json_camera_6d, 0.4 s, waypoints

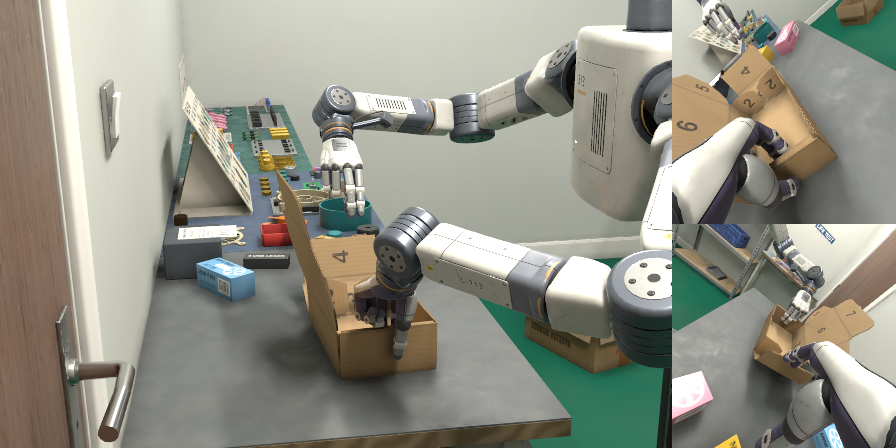R 30 -28 1646, 4 100 7, 11 6 -99, 96, tips 15 -12 123, 24 106 124, 6 106 125, -10 40 66, -22 39 60. L 85 175 1283, -1 95 32, 21 31 -93, 21, tips 15 -29 124, 23 -64 126, 6 -65 125, -10 -40 65, -21 -39 60. Base. Camera 582, -2 -96 -28
{"right": {"position": [0.030, -0.028, 1.646], "rotation": [0.993, -0.049, 0.103, 0.106, 0.061, -0.993], "gripper": 0.096, "thumb": [0.015, -0.012, 0.123], "index": [0.024, 0.106, 0.124], "middle": [0.006, 0.106, 0.125], "ring": [-0.010, 0.040, 0.066], "little": [-0.022, 0.039, 0.060]}, "left": {"position": [0.085, 0.175, 1.283], "rotation": [0.978, -0.061, 0.202, 0.210, 0.310, -0.927], "gripper": 0.021, "thumb": [0.015, -0.029, 0.124], "index": [0.023, -0.064, 0.126], "middle": [0.006, -0.065, 0.125], "ring": [-0.010, -0.040, 0.065], "little": [-0.021, -0.039, 0.060]}, "base": [0.000, 0.000, 0.000]}

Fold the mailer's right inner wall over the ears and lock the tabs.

{"right": {"position": [0.013, 0.041, 1.592], "rotation": [0.977, -0.084, 0.197, 0.188, -0.106, -0.976], "gripper": 0.091, "thumb": [0.015, -0.005, 0.124], "index": [0.023, 0.099, 0.126], "middle": [0.006, 0.100, 0.126], "ring": [-0.010, 0.040, 0.065], "little": [-0.022, 0.039, 0.060]}, "left": {"position": [0.088, 0.187, 1.285], "rotation": [0.976, -0.091, 0.198, 0.217, 0.296, -0.930], "gripper": 0.021, "thumb": [0.015, -0.028, 0.124], "index": [0.023, -0.065, 0.125], "middle": [0.006, -0.064, 0.124], "ring": [-0.010, -0.040, 0.072], "little": [-0.021, -0.039, 0.060]}, "base": [0.000, -0.001, 0.000]}
